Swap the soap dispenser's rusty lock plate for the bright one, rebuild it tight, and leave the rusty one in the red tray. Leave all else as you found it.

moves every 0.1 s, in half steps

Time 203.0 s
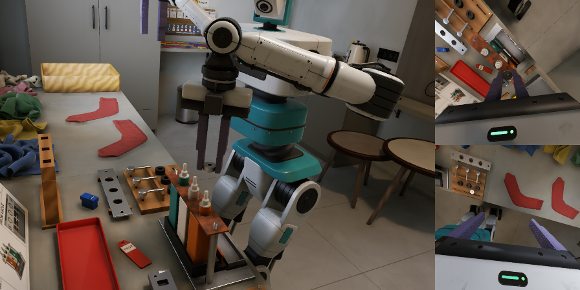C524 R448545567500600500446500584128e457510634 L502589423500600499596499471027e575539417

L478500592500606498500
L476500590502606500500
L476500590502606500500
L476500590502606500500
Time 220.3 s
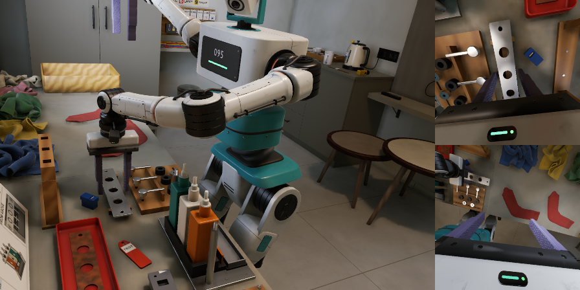C524 R427546554500600500446500584128e437510621 L438643478500600500409500458061e497563433

L500500500500502500460
L500500500500500500460
hold
hold
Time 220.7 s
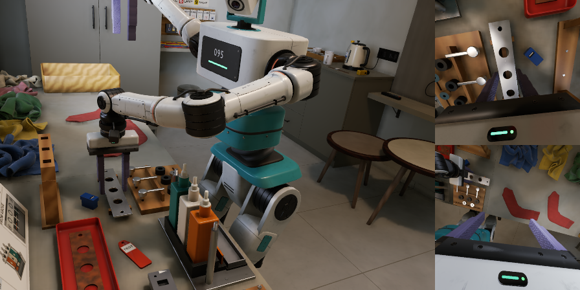C524 R427546554500600500446500584128e437510621 L438643478500600500409500458051e497563433

L500500500500500500490
L500490500500500500490
L500476500500500500490
L500452500
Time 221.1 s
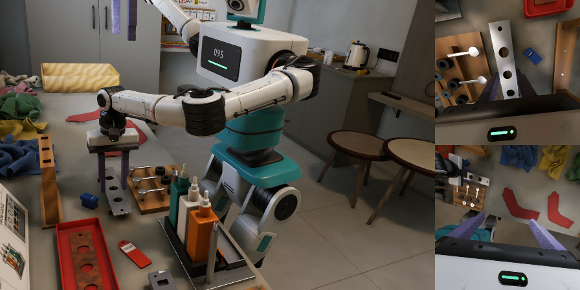C524 R427546554500600500446500584128e437510621 L438641478500600500409500458047e497562433

L500428500
L500408500
L500396500500500500500
L500390500
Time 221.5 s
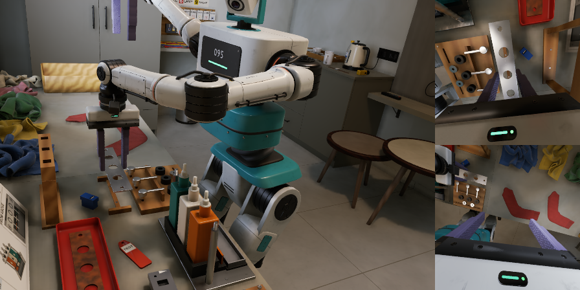C524 R427546554500600500446500584128e437510621 L438621478500600500409500458047e497552431

L500390500
L502390498
L503390496
L511396481
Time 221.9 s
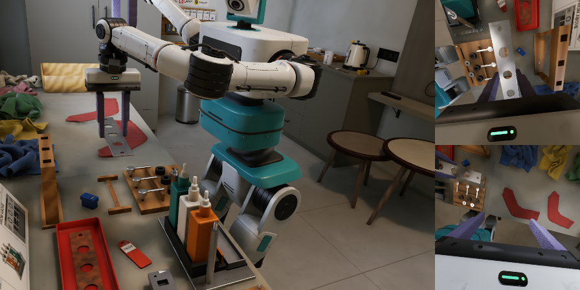C524 R427546554500600500446500584128e437510621 L438600477500600500409500458047e497540432

L524408459
L537434434e552450461
L548464416e565464448
L553484408e572492443
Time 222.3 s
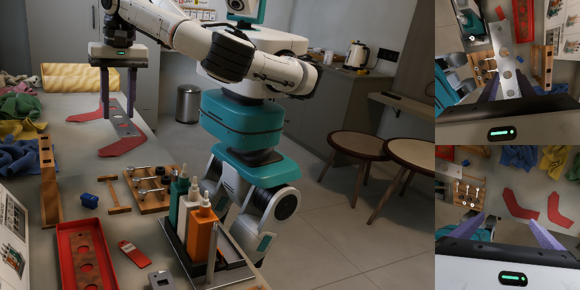C524 R427546554500600500446500584128e437510621 L446581464499600500409499458047e507530424

L555496405e574506445
L554500402
L556500403e578500458
L555500405e579492466
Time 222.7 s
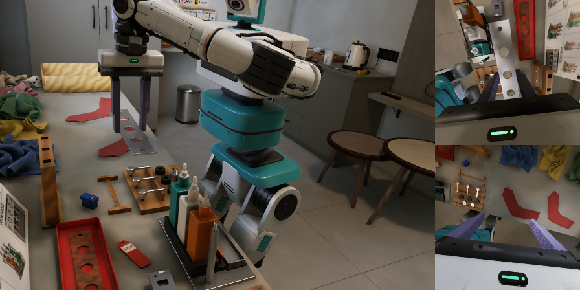C524 R427546554500600500446500584128e437510621 L458581442500600501409500458047e525532412

L553500404e576498472
L553500404
L553500406
L547500420
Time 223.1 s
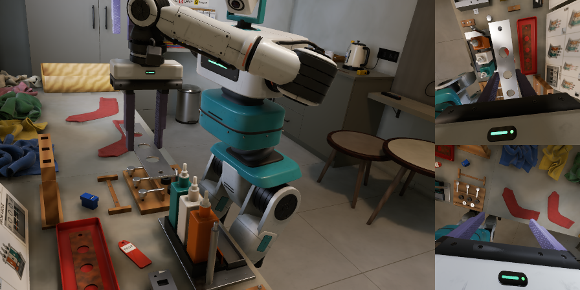C524 R427546554500600500446500584128e437510621 L469581421500600501409500458047e541533406

L537500438
L521498461
L508498483
hold
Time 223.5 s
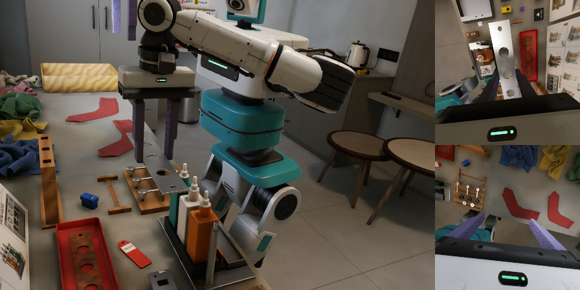C524 R427546554500600500446500584128e437510621 L475581411500600501409500458047e547535405

hold
hold
hold
B495500500
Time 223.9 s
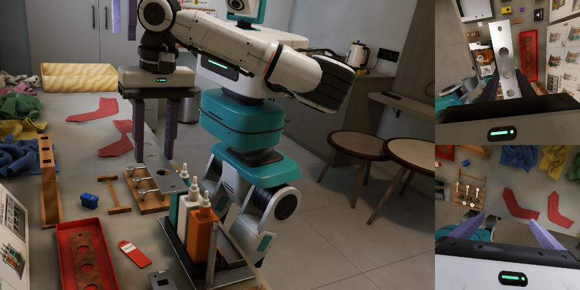C524 R427546554500600500446500584128e437510621 L475581411500600500409500458047e547534405

B483500500
L502498502 B468500499
B457500499
B453500499
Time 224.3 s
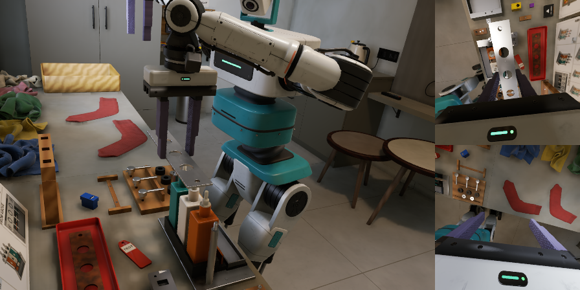C524 R440546562500600500447500585128e447510628 L487581420500600500409500458047e557534412

B458500499
B470500500
B487500500
hold
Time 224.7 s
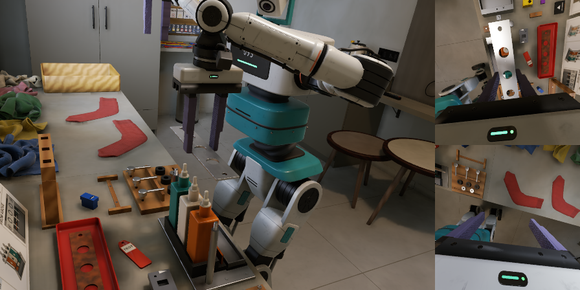C524 R450545569500600500447500585128e459510636 L497581426499600500409499459047e569534419

hold
hold
hold
hold
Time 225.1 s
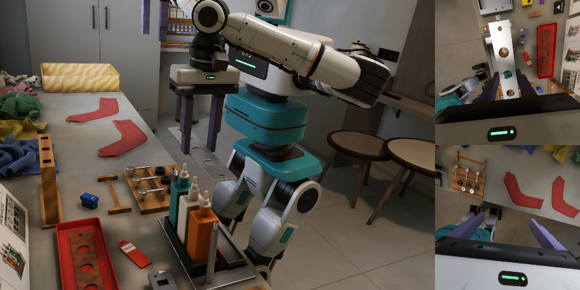C524 R449546568500600500447500585128e459510635 L496581425500600500409500459047e568534419

hold
L500520500
L500540500
L500552500
